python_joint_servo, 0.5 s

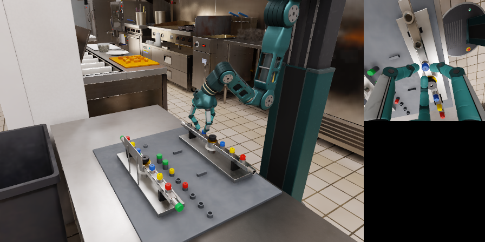R joints -6 3 127 -31 -100 -144, 403 -26 121, -1 -1 -100, -71 70 0, 26, tips 0 -21 152, 19 11 152, -18 10 152. Torso joints 637. Base. Camera 937 762 571, -44 -80 -41, -88 48 0
arm.servo_j([-0.096, 0.053, 2.208, -0.534, -1.750, -2.508])
arm.gripper.move(0.026)
arm.move_thumb(0.000, -0.021, 0.152)
arm.move_index(0.019, 0.011, 0.152)
arm.move_middle(-0.018, 0.010, 0.152)
torso.move(0.637)
base.move(0.000, 0.000, 0.000)

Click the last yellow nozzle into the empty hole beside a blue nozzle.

arm.servo_j([-0.192, 0.282, 1.857, -0.581, -1.698, -2.350])
arm.gripper.move(0.027)
arm.move_thumb(0.000, -0.023, 0.152)
arm.move_middle(-0.019, 0.011, 0.152)
